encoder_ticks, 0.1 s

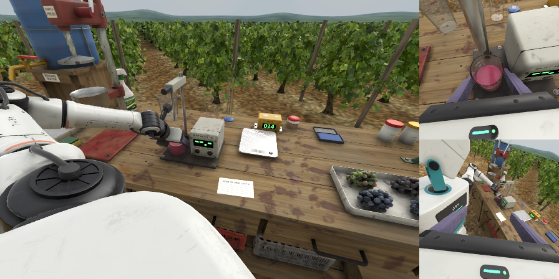R joints 87 41 -32 99 -44 89 -28, 331 -71 472, -23 87 -44, 95 29 8, 128. L joints 74 117 -99 110 -132 38 65, 320 704 49, 47 47 -74, 71 -70 0, 83. Torso joints 360. Camera 116 77 498, 42 72 -56, 86 -51 0
3034,2510,1687,3178,1553,3062,1731,128,2889,3382,924,3301,542,2479,2785,83,360

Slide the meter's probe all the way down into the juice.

3034,2510,1687,3178,1553,3062,1731,128,2880,3450,956,3383,554,2509,2777,83,360
